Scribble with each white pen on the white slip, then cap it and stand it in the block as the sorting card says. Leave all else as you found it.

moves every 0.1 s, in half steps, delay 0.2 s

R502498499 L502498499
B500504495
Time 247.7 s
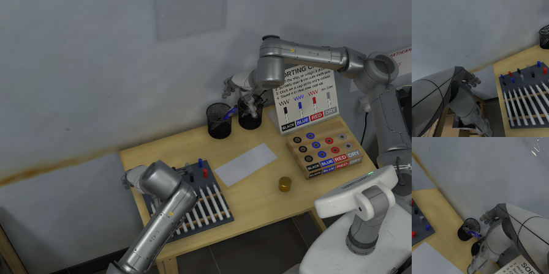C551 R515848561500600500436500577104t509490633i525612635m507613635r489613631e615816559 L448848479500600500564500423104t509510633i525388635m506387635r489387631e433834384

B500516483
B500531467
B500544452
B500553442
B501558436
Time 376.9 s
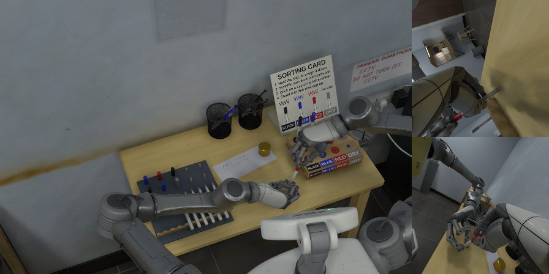C551 R561867518467593485408464485002t517541634i526560635m506559635r489547560e671814488 L552890513552532579422481559004t517459633i525438635m507438634r489461565e428846461

Rt498509497
Rt498509497
Rt499505498i499497499m500499499
Rt500501500i500500501m500499500
Rt500499500i500501500m500501500
Rm500501500
Rt500499500i500501499m500502500
Rt500499500i500501500
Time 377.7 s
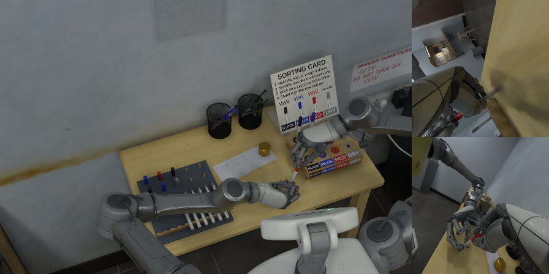C551 R561867518467593485408464485005t517540634i526561636m506560635r489547560e671814488 L552890513552532579422481559004t517459633i525438635m507438634r489461565e428847461

Rt499495500i500505500m500506500
Ri500506500m500507500r500498505
Rm500505500r500497507
Ri500502500r500497507
R501492497r500499506
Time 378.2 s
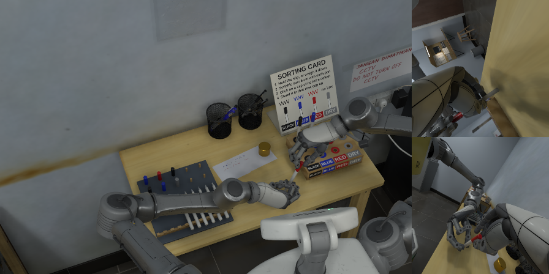C551 R561868518467593485408464485015t516535634i526566635m506567635r489545563e671814488 L552890513552532579422481559004t517459633i525438635m507438634r489461565e428846461

R506482500
R509476501501500497500
R512474504r500500501
R515482505
R517496510r500500501
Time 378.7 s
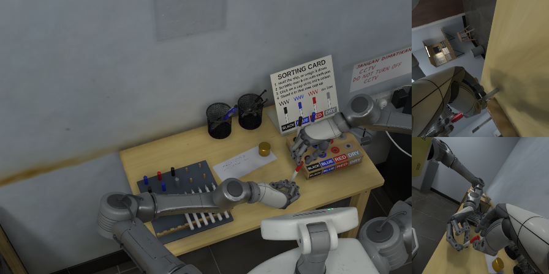C551 R562864519467593485407465485017t516534634i526567635m506567635r489544570e672813487 L552890513552532579422481559004t517459633i525438635m507438634r489461565e428846461

R515506509
R509508505499500498500
R498512501
R490516496
R484516493
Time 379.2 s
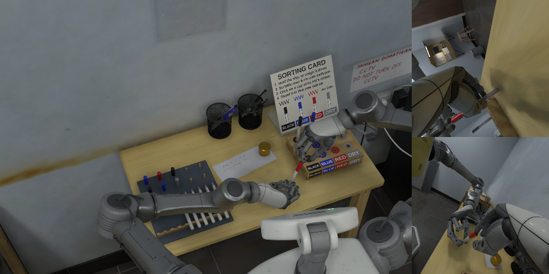C551 R566864521468594485407466485017t516534634i526567635m506567635r489544571e673813485 L552890514552532579422481559004t517459633i525438635m507438634r489461565e428846461

R484518491e489502515
R486520493i500506502
Ri501510504
Ri502514506
Ri502517507
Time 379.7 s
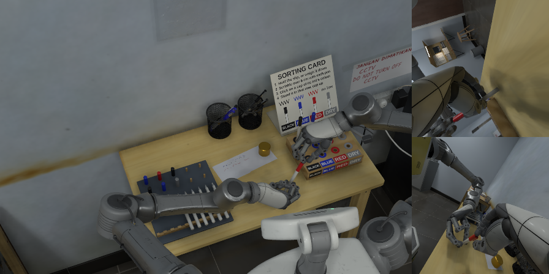C551 R564866521468593485407465485012t516534634i524557630m506567635r489544571e672813487 L552890514552532579422481559004t517459633i525438635m507438634r489461565e428847461

Ri503519507
R500512496i503522507
R510502498i504523507
R511494500i504522506
R504492499i503516503
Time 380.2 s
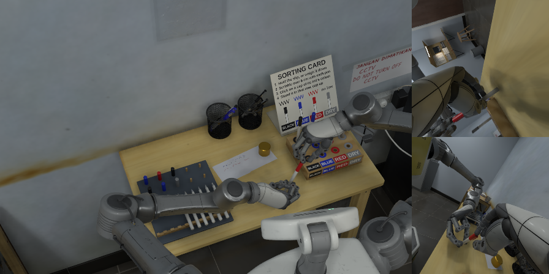C551 R564865521468593485407465485015t516534634i525563634m506567635r489544571e672813487 L552890513552532579422481559004t517459633i525438635m507438634r489461565e428847461

R495490493i501507500
R485488484i499495499
R480494482i498487497
R481506486i498487497
R486520493
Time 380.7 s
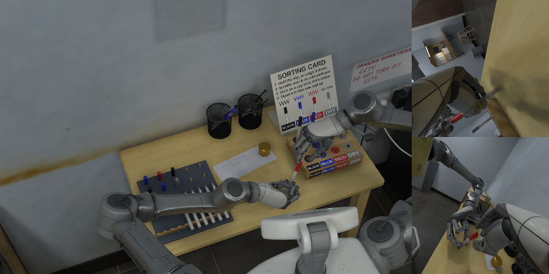C551 R564863519468594485407466485023t516534634i527578638m506567635r489544571e672812486 L552890514552532579422481559004t517459633i525438635m507438634r489461565e428846461

R488528492
R491524493
Ri500499500
R497502497
hold
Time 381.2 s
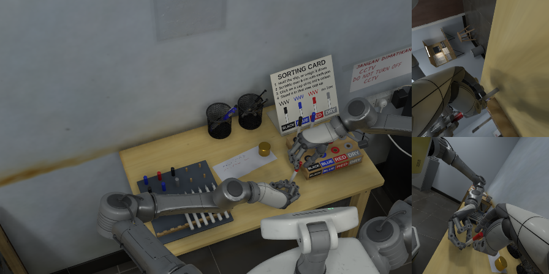C551 R561869518468594485407466485017t516534634i526568635m506567635r489544571e671814488 L552890514552532579422481559004t517459633i525438635m507438634r489461565e428846461

hold
Rt501503500i500497500m501497500 Lt502488496i499506498m499506498
Rt501505500i500495500m501496500 Lt500501500i500501500m500501500
Rm500495500 Li500499500m500499500
Rt501504500i500495500m500495500
